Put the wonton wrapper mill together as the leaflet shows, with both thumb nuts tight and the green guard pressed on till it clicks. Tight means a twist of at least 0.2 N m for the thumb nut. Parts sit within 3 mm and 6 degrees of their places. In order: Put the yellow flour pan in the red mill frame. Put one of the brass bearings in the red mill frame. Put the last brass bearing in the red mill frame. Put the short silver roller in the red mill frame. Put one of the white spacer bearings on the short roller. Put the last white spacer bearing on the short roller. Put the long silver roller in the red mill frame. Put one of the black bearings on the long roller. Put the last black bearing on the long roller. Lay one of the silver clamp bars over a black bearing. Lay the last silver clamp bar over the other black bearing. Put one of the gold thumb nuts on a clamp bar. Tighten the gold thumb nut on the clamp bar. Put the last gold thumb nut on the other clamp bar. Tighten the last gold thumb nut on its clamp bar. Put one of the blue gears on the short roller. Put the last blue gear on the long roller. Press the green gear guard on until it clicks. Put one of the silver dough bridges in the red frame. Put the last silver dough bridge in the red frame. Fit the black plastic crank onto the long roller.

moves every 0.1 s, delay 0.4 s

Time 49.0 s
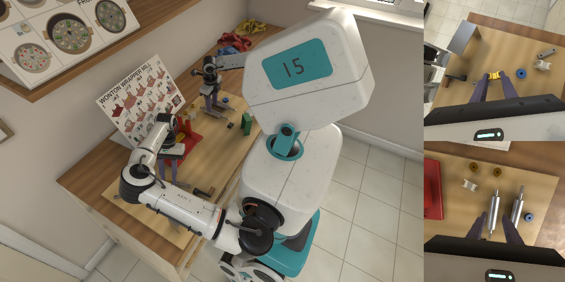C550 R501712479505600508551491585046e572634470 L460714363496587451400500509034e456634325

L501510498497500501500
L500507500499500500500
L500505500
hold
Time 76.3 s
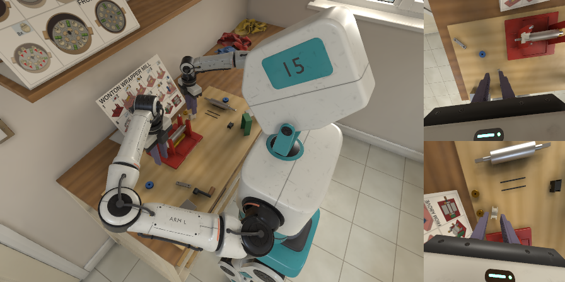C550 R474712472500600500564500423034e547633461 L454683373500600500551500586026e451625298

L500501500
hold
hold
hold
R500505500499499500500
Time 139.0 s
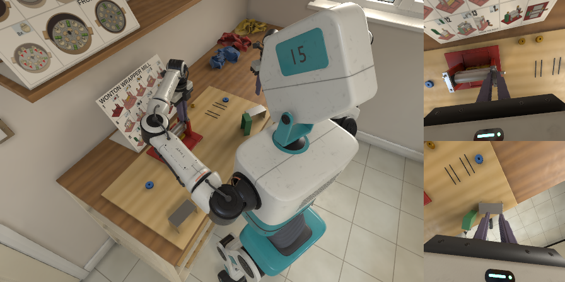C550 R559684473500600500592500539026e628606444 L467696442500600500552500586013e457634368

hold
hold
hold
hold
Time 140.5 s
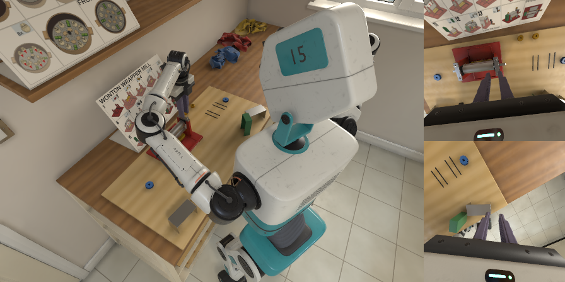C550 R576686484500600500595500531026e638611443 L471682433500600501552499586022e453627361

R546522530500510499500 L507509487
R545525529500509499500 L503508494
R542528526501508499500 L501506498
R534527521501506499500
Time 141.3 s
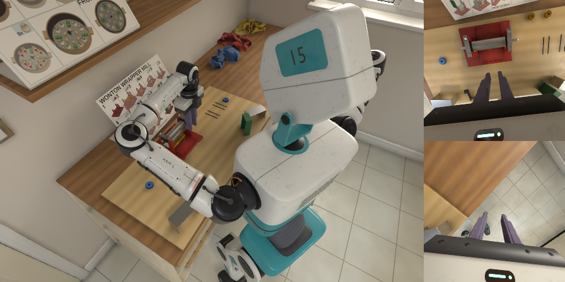C550 R614705507500600499600500507039e650625443 L479683417500600500552500586022e446626350

R500505501
R500502501
R500501500500501500500
hold
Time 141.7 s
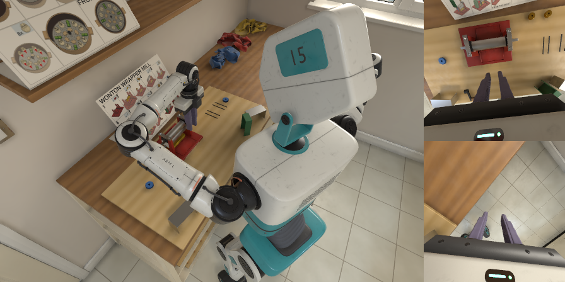C550 R620713511500600500600500503039e650629444 L479683417500600500552500586022e446626350

hold
hold
B500500503
B500500510
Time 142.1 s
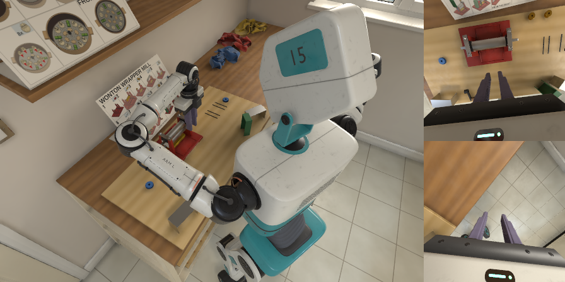C550 R620714511500600500600500502039e649629445 L479683417500600500552500586022e446626350

B500500521
R499500500 L499500499 B500500532
B500500541
R498500500 B500500550
B500500558
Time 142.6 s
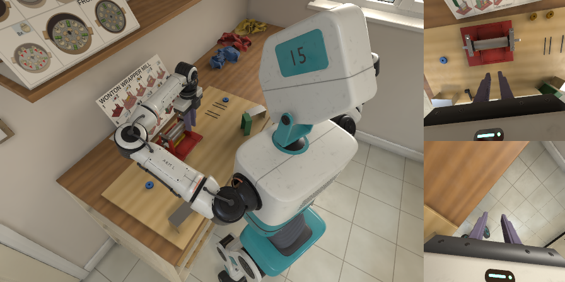C550 R614714513500600500600500506039e646629447 L477683414500600500549500587022e445626346

L499501499 B500500565
B500500570
R499499500 B500500573
R499500501500499500500 B500500576
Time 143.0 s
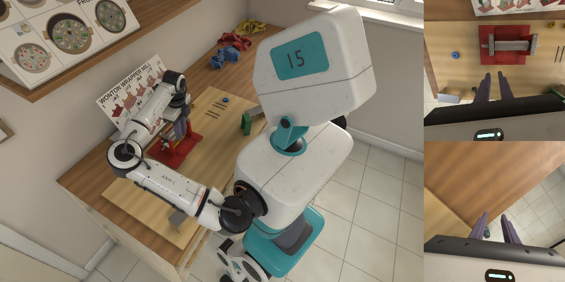C550 R586714518500600500598500521039e628629458 L466683399500600500535500594022e445626327

B500500577
R500500500 B500500576
B500500573
B500500569
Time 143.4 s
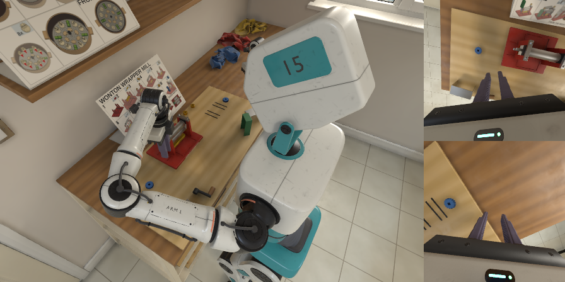C550 R544714518500600499590500543039e598629469 L454684375500600500513500599022e450626300

R501500500 B500500564
B500500557
B500500550
L500499501 B500500541
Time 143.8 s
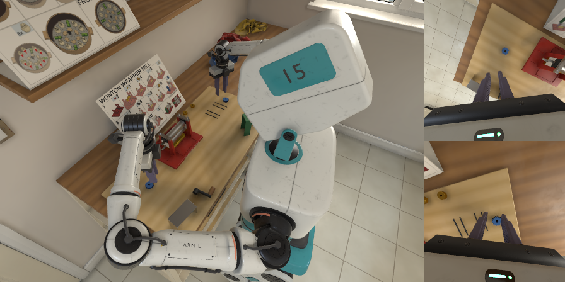C550 R508714510500600499580500560039e574629473 L449684351500600500492500600022e459626280

R501500501 B500500531
L500500501 B500500520
B500500509
R501500501 L500500501
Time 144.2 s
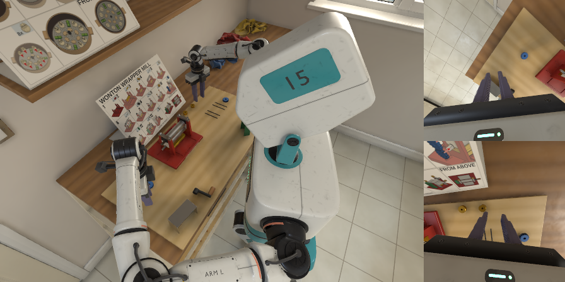C550 R478714496500600500567500574039e546629472 L448684330500600500474500597022e473626259

hold
R500500500500501500500
hold
hold
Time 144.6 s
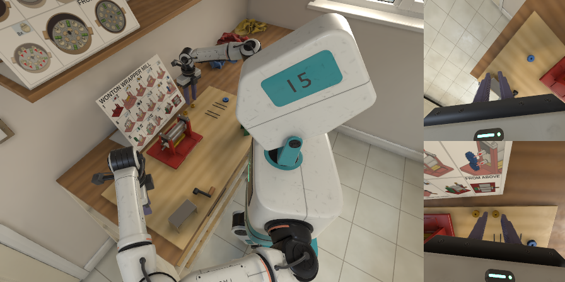C550 R472714493500600500564500577039e541629471 L449684326500600500471500596022e476626256

hold
R501503500
R502506501
R502506501
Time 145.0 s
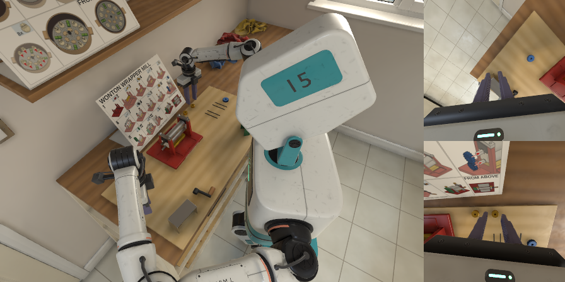C550 R472714493500600500565500576039e541629471 L449684326500600500471500596022e476626256

R501504501
R501503500
hold
hold
hold
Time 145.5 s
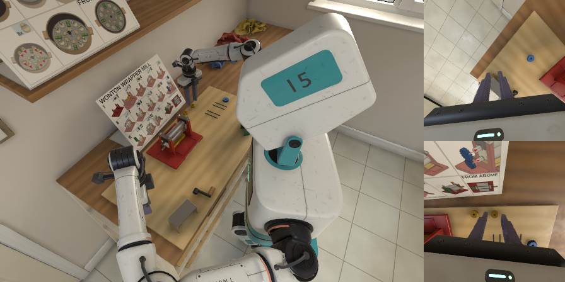C550 R473716494500600500565500576039e542630471 L449684326500600500471500596022e476626256

hold
R500503500
R500507500500499501500
R501511500
R501512500
R500510500
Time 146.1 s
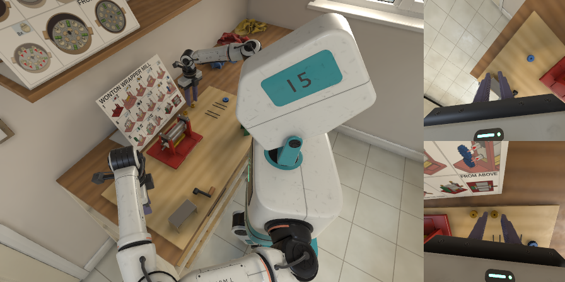C550 R473717494500600500565500576039e542630471 L449684326500600500471500596022e476626256

R499508500
R499505500
R500503500
hold
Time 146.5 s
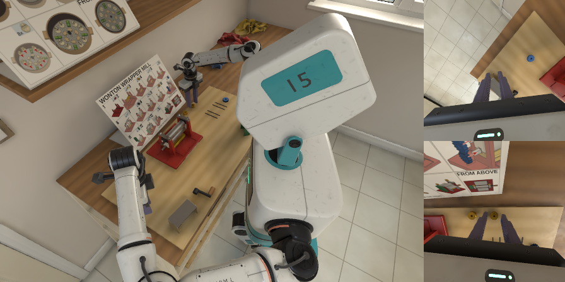C550 R473722494500600500564500576039e542632472 L449684326500600500471500596022e476626256

hold
R500500500501500500476
hold
hold
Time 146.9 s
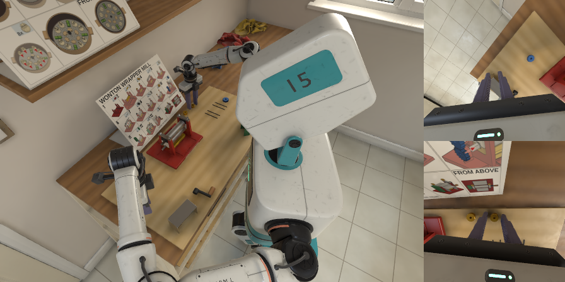C550 R473724494499600500564501577039e541632471 L449684326500600500471500596022e476626256

hold
hold
hold
hold
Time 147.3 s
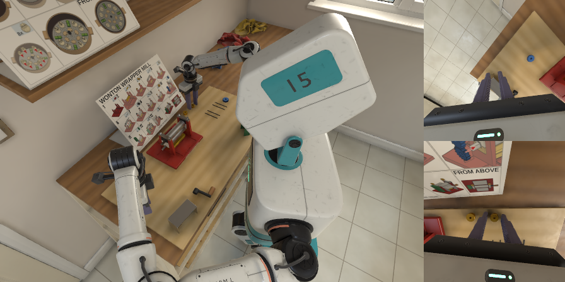C550 R473724494499600501564500577039e541632471 L449684326500600500471500596022e476626256

hold
R500492500
R500483497
R500473486
R499466472
